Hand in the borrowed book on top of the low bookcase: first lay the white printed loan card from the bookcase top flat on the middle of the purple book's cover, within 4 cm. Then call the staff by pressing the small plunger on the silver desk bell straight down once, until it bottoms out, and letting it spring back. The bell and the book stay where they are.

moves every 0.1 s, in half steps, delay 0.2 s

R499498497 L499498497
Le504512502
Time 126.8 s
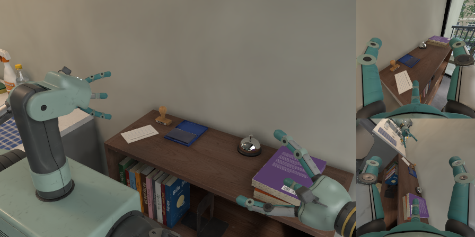C531 R541605377441507581575468557142t500418647i571541647m429541647e541603268 L437618493599507510512457411142t500582647i571459647m429459647e325644452

Le515530506
Le526550511
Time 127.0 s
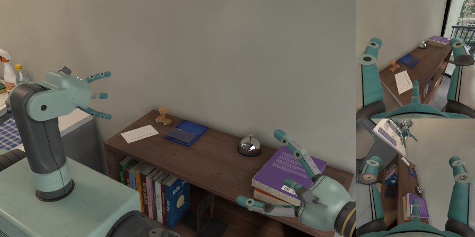C531 R541605377441507581575468557142t500418647i571541647m429541647e541603268 L437618493599507510512457411142t500582647i571459647m429459647e325644452

Le534564513
Le543568517
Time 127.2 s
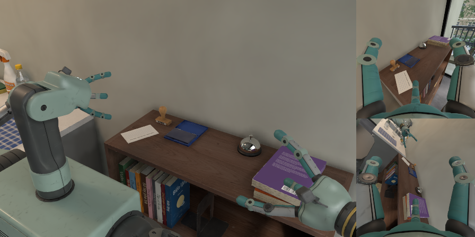C531 R541605377441507581575468557142t500418647i571541647m429541647e541603268 L437618493599507510512457411142t500582647i571459647m429459647e326645453

Le549570517
Le549562517
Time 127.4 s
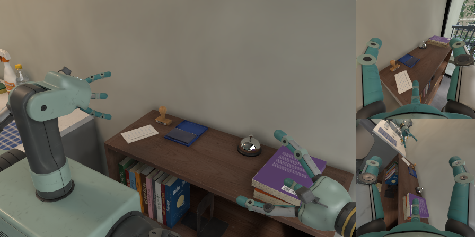C531 R541605377441507581575468557142t500418647i571541647m429541647e541603268 L437618493599507510512457411142t500582647i571459647m429459647e328650454

hold
hold
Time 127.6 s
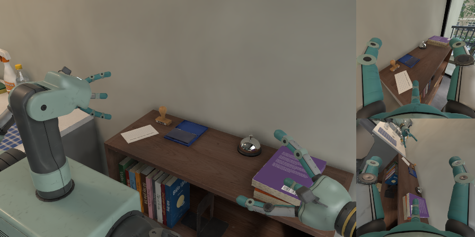C531 R542605377441507581575468557142t500418647i571541647m429541647e541603268 L437618493599507510512457411142t500582647i571459647m429459647e332655455

hold
hold
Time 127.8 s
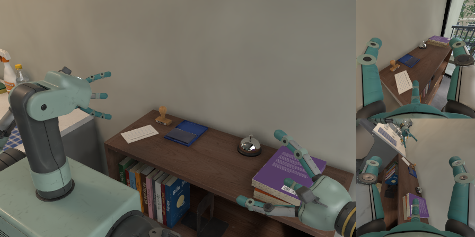C531 R542605377441507581575468557142t500418647i571541647m429541647e541603268 L437618493599507510512457411142t500582647i571459647m429459647e335660456

hold
L506506507502498514500t500493500i494503500m506503500
L512516516504496530500t500488500i489506500m511506500
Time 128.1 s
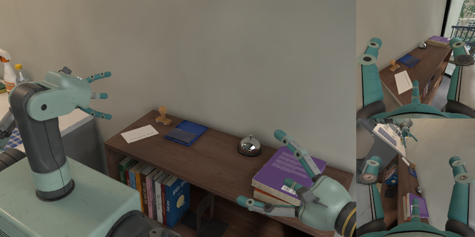C531 R542605377441507581575468557142t500418647i571541647m429541647e541603268 L437618493599507510512457411142t500582647i571459647m429459647e336660456

L518524523505494544500t500489500i490506500m510506500
L519526526505492548500t500491500i492505500m508505500e481378533
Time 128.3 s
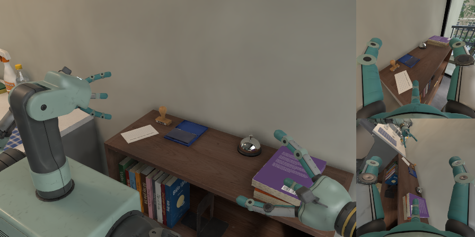C531 R541605377441507581575468557142t500418647i571541647m429541647e541603268 L437618493599508510513457411142t500580647i569460647m431460647e336660457

L518528528505492548500i497502500m503502500e497396536
L516526529506490546500t500502501i496503501m504503501e524428545
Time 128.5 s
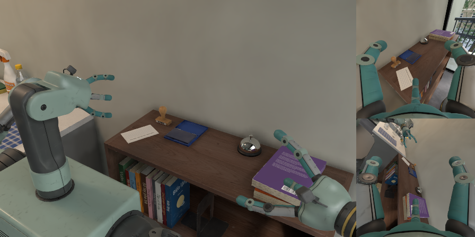C531 R541605377441507581575468557142t500418647i571541647m429541647e541603268 L439621495598519511518460410126t500571647i561465647m439465647e333651459

L516528529506490546500t500505500i499500500m501500500
L518528530505490548500t500499499i499500499m501500499
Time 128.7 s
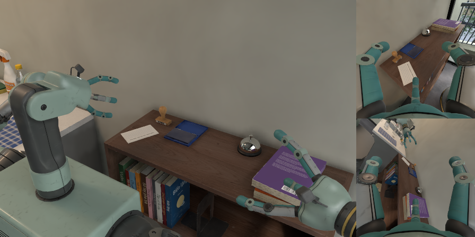C531 R541605377441507581575468557142t500418647i571541647m429541647e541603268 L441623497594532513525464410118t500567647i558466647m442466647e333642462

L520528529505492548500t500492500i491505500m509505500
L523526528504492550500t500497500i500500499m500500499
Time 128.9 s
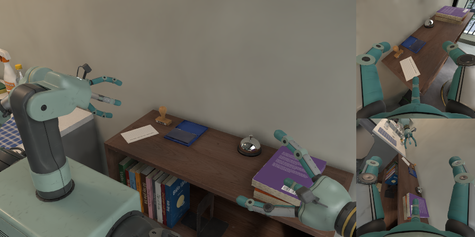C531 R541605377441507581575468557142t500418647i571541647m429541647e541604268 L441625499590540515530467410118t500569648i557467647m443467647e335638466

L523526528504492550500t500499500i502499500m498499500e579462559
L524528526506492551500
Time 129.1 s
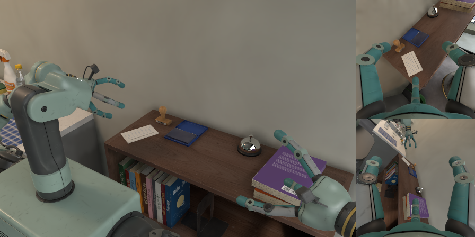C531 R541605377441507581575468557142t500418647i571541647m429541647e541604268 L443629502582554519537474411113t500566647i555468647m445468647e340636470

L522528525507490549500
L523530523507492549500
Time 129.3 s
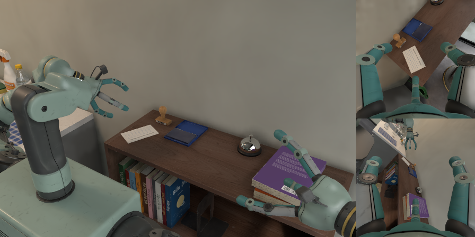C531 R542605377441507581575468557142t500418647i571541647m429541647e541604268 L445632505574565521542480412112t500565647i555468647m445468647e347634475

L523532523507492549500
L523532521505492548500
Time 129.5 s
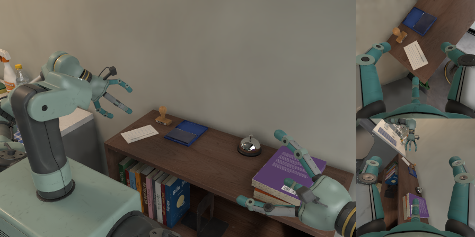C531 R542605377441507581575468557142t500418647i571541647m429541647e541604268 L446634506566572522545486412114t500565647i556467647m444467647e352631479

L517524516505492539500
hold
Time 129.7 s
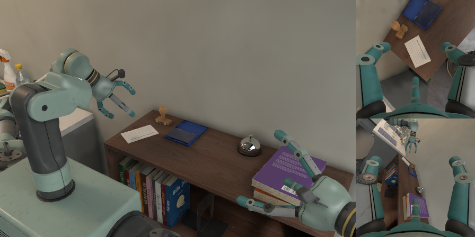C531 R542605377441507581575468557142t500418647i571541647m429541647e541604268 L448637508556579525549493413115t500565647i556467647m444467647e359627483

L501504503
hold
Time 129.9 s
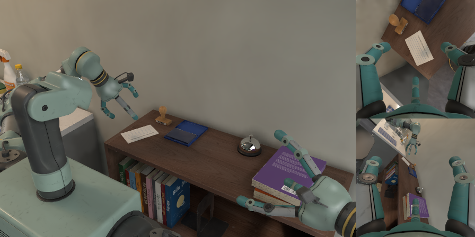C531 R542605377441507581575468557142t500418647i571541647m429541647e541604268 L450640511542587527551502414115t500565647i556467647m444467647e365624485

hold
hold
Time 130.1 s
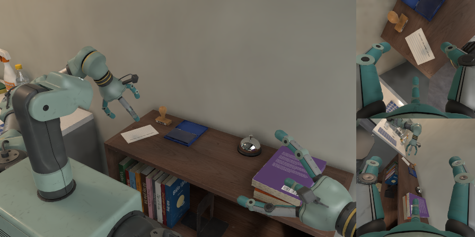C531 R542605377441507581575468557142t500418647i571541647m429541647e541604268 L450641511537588528552505415115t500565647i556467647m444467647e367622486

hold
hold
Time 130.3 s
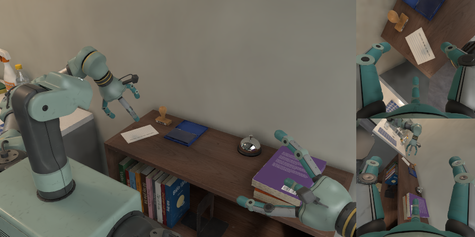C531 R542605377441507581575468557142t500418647i571541647m429541647e541604268 L450641511537588529552506415115t500565647i556467647m444467647e367622486

hold
L497496497
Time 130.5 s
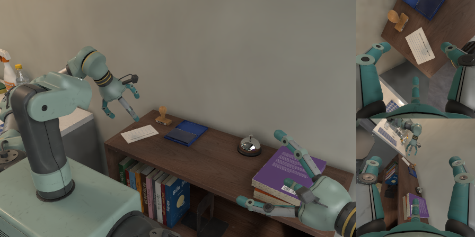C531 R541605377441507581575468557142t500418647i571541647m429541647e541604268 L450641511537588529552506415115t500565647i556467647m444467647e367622486

hold
hold
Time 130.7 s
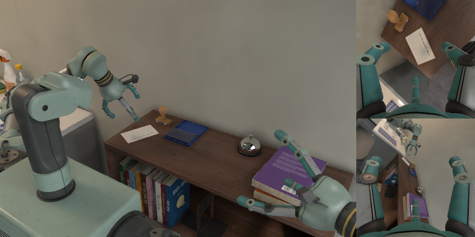C531 R542605377441507581575468557142t500418647i571541647m429541647e541604268 L450641511537588529552506415115t500565647i556467647m444467647e367622486

hold
hold
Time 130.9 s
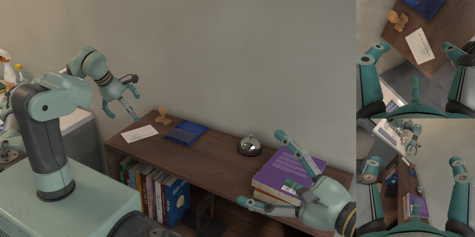C531 R542605377441507581575468557142t500418647i571541647m429541647e541604268 L450641511537588529552506415115t500565647i556467647m444467647e367622486

L508516512491500509500
L519534526484502521500
L528550536478502530500
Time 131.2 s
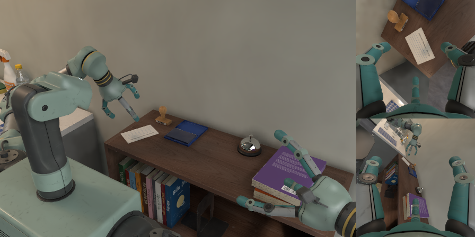C531 R542605377441507581575468557142t500418647i571541647m429541647e541604268 L450641511537588529552506415115t500565647i556467647m444467647e367622486

L531558540474502534500
R498498499 L528562536474500534500
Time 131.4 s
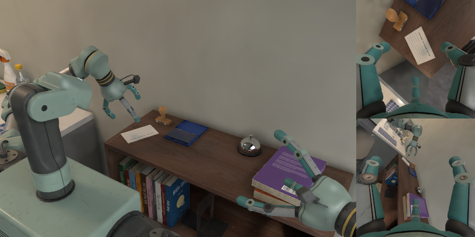C531 R541605377441507581575468557142t500418647i571541647m429541647e541604268 L451643513534591525552505415115t500565647i556467647m444467647e369622487

L523566532474500534500
L516566522477500533500
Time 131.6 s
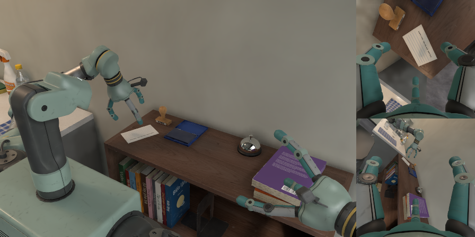C531 R542605377441507581575468557142t500418647i571541647m429541647e541604268 L453647515528594521551504414115t500565647i556467647m444467647e376620489

L512564518478500530500
L507558510483500523500
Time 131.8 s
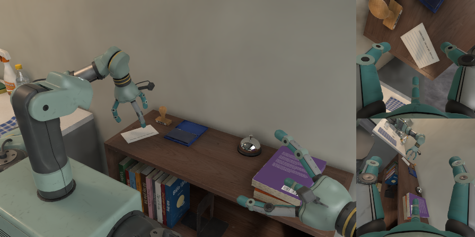C531 R542605377441507581575468557142t500418647i571541647m429541647e541603268 L455654518516598511551502414115t500565647i556467647m444467647e383619490

L504554506489500515500
L499546502
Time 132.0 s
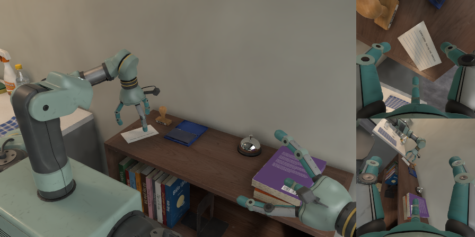C531 R542605377441507581575468557142t500418647i571541647m429541647e541603268 L456659520507600505550500414115t500565647i556467647m444467647e389618491

L497536501498500504500
L496522500
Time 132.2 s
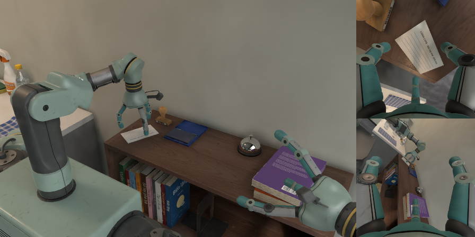C531 R542605377441507581575468557142t500418647i571541647m429541647e540603268 L457664520502600500550499414115t500565647i556467647m444467647e393619491

hold
hold
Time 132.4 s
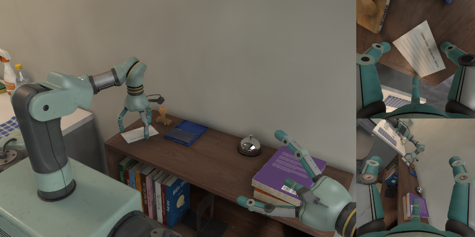C531 R542605377441507581575468557142t500418647i571541647m429541647e540603268 L457667521501600500550499414115t500565647i556467647m444467647e394620491

hold
hold
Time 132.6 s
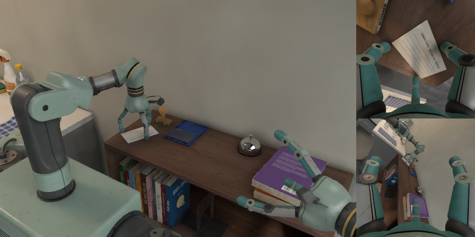C531 R542605376441507581575468557142t500418647i571541647m429541647e540603268 L457668521500600500550500414115t500565647i557467647m444467647e394621491

Lt500495500i497502500m503502500
Lt500488500i490506500m510506500
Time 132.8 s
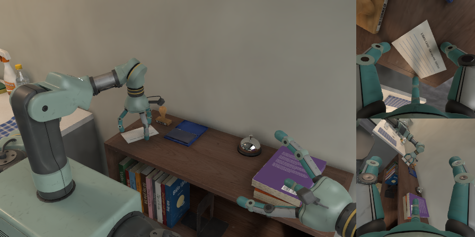C531 R542605376441507581575468557142t500418647i571541647m429541647e541603268 L457668521500600500550500414115t500565647i557467647m443467647e394621491

Lm511506500
L496506498t500491500i489506500m511506500
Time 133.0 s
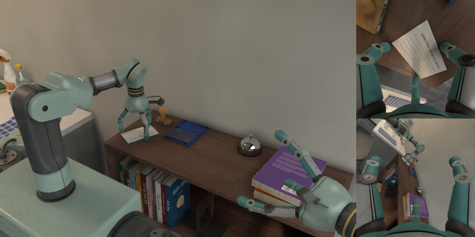C531 R542605376441507581575468557142t500418647i571541647m429541647e541603268 L457668521500600500550500414113t500563647i556467646m443467646e394621491

Lt500494500i489507501m511507501
Li489506501m511506501
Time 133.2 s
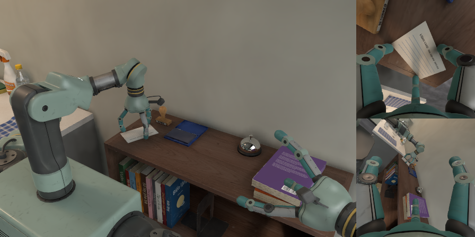C531 R542605377441507581575468557142t500418647i571541647m429541647e541603268 L457668521500600500550500414100t500556647i550471646m449471646e394621491

Lt500504500i496502500m504503500
Lt500499500i492505500m509505500
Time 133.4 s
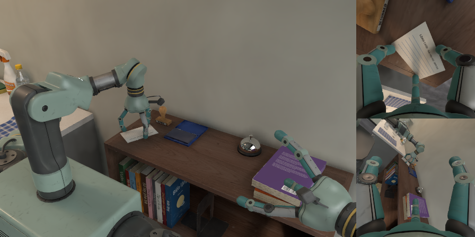C531 R542605376441507581575468557142t500418647i571541647m429541647e541603268 L457668521500600500550500414093t500554647i547473647m453473646e394621491

Lt500496500i490506499m510506499
Lt500494500m511506499
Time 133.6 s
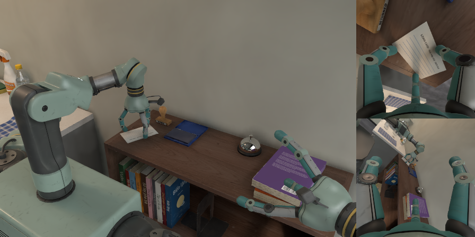C531 R542605376441507581575468557142t500418647i571541647m429541647e541603268 L457668521500600500550500414089t500555647i544474647m455474646e394621491

Lt500493500i490506499m510506499
Lt500493499i492505499m508505499
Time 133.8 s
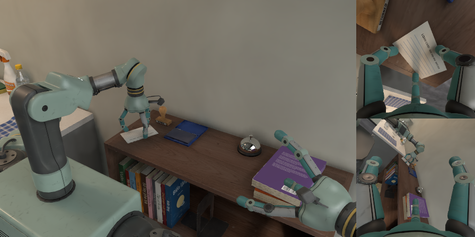C531 R542605377441507581575468557142t500418647i571541647m429541647e541603268 L457668521500600500550500414081t500552647i540477646m460477646e394621491

Li493505499
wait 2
L499484497501498498500
L502458495502494495500e498488499
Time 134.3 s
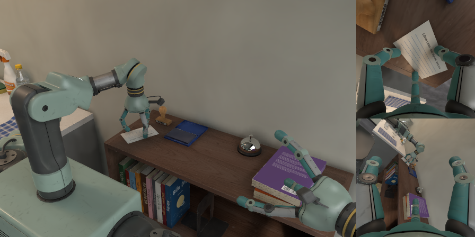C531 R542605376441507581575468557142t500418647i571541647m429541647e541603268 L457668521500600500550500414076t500552646i537477646m464477646e394621491

L516426483506488487500e496482498
L533402469512482479500
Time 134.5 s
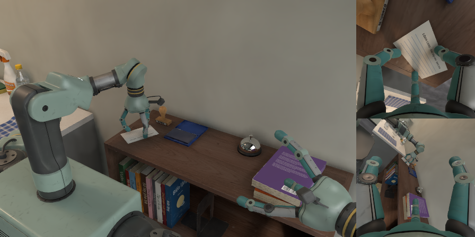C531 R542605377441507581575468557142t500418647i571541647m429541647e541604268 L457667521500600500551500414073t500552646i534477646m466478646e394621491

L557398451512476473500
L577402435512474468500
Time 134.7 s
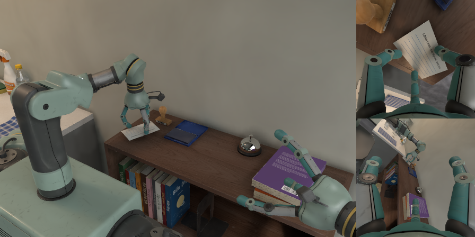C531 R542605377441507581575468557142t500418647i571541647m429541647e541603268 L459661520504600502554500416072t500552646i533478646m467478646e393619491

L593418423509474465500
L603434416506474461500
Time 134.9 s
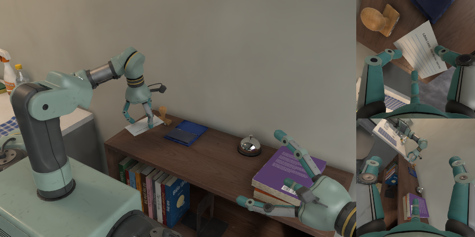C531 R541605377441507581575468557142t500418647i571541647m429541647e540603268 L464653516511599507559499419072t500552646i533478646m467478646e393617491

L608450414502476461500e562532499
L611460411497476462500e573542497
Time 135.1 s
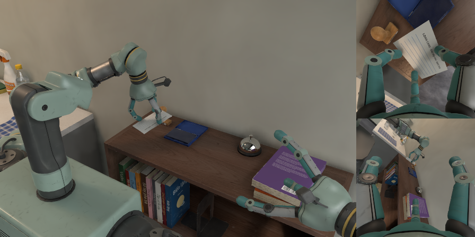C531 R541605376441507581575468557142t500418647i571541647m429541647e540603268 L469648512518598510563496423072t500552646i533478646m467478646e396617491

L612468410493476462500e575538494
L614472410488476462500e581530490
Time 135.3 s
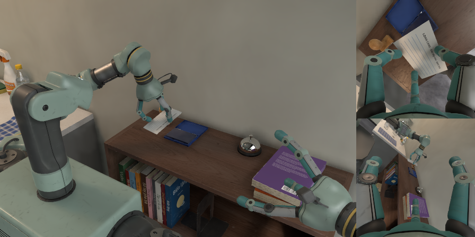C531 R542605377441507581575468557142t500418647i571541647m429541647e541603268 L481643504529595513569489428072t500552646i533478646m467478646e400618491

L615480408485478465500e585530485
L617486409480478467500e584526483
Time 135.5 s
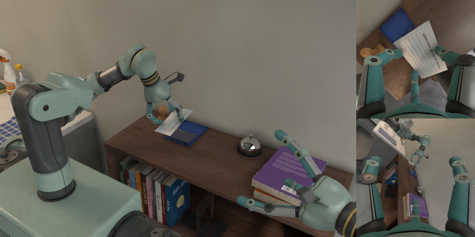C531 R542605377441507581575468557142t500418647i571541647m429541647e541603268 L488641498536592513571483432072t500552646i533478646m467478646e406621491

L617490409477478472500e594526476
L617492409474478475500e594520471
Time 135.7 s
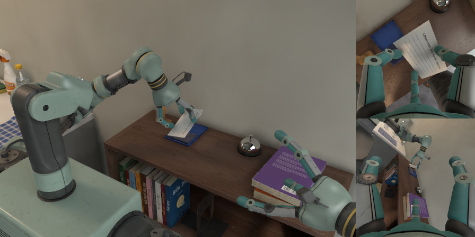C531 R542605377441507581575468557142t500418647i571541647m429541647e541603268 L500639490545588512573471438072t500552646i533478646m467478646e412624490

L617496409474478480500e600512466
L619498408472478483500e601504459
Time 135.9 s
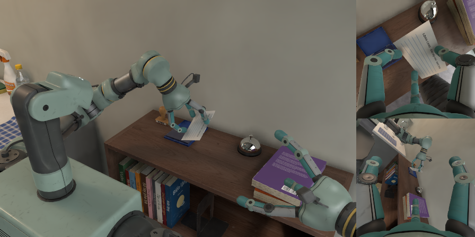C531 R542605377441507581575468557142t500418647i571541647m429541647e541603268 L510638483551585510574462445072t500552646i533478646m467478646e419625488

L619504408472476490500e603496454
L619504408470476493500
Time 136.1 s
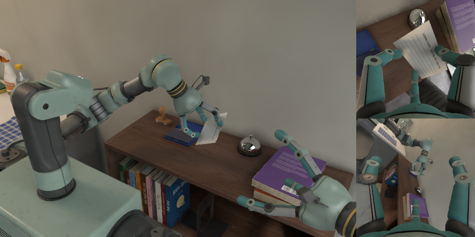C531 R542605377441507581575468557142t500418647i571541647m429541647e541603268 L517638477555583508575456451072t500552646i533478646m467478646e427626486

L618508410470474498500e609488437
L618510410471474500500e614486426
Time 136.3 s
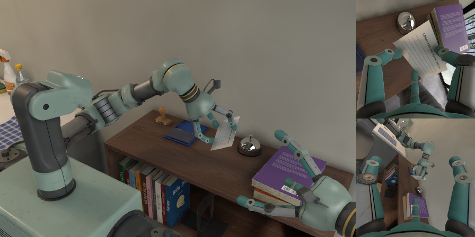C531 R542605377441507581575468557142t500418647i571541647m429541647e541603268 L530638468557582504577448461072t500552646i533478646m467478646e435626483

L618510410474474504500e612472418
L615518408477472507500e609468406
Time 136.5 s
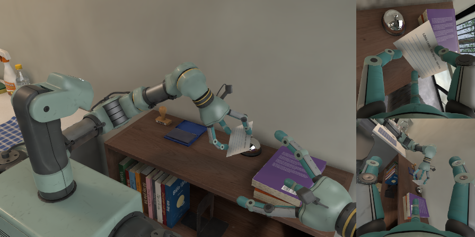C531 R542605377441507581575468557142t500418647i571541647m429541647e540604268 L539640461557582501579446471072t500552646i533478646m467478646e444626478

L608520414480474511500e603456401
L595520424483476510500e591458402
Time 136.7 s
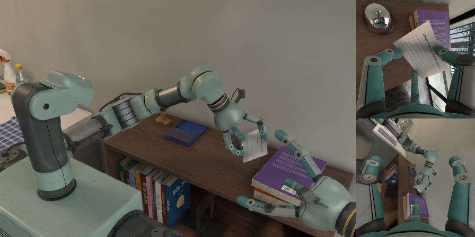C531 R542605377441507581575468557142t500418647i571541647m429541647e540603268 L549641454556583499581445481072t500552646i533478646m467478646e453623472

L565512448489482506500e563468427
hold
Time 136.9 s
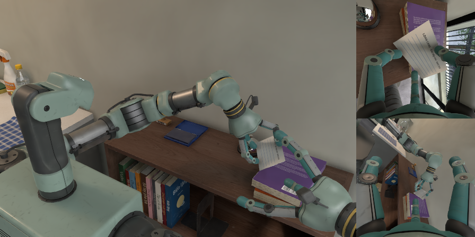C531 R542605377441507581575468557142t500418647i571541647m429541647e540603268 L558643447553585498584447490072t500552646i533478646m467478646e461620465

hold
L498498499
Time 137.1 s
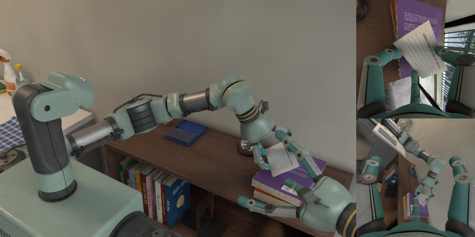C531 R542605376441507581575468557142t500418647i571541647m429541647e540603268 L564644443551586498586449496072t500552646i533478646m467478646e467617458

hold
hold
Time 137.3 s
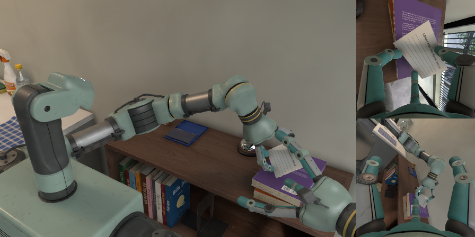C531 R542605376441507581575468557142t500418647i571541647m429541647e541603268 L565644443551586498586448498072t500552646i533478646m467478646e468616456

L509512500501500513500
L514528502502502525500
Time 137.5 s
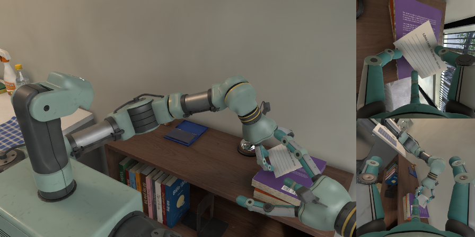C531 R541605377441507581575468557142t500418647i571541647m429541647e541603268 L565644443552586498586448498072t500552646i533478646m467478646e468616456

L515536500502502529500
L508534501503500523500
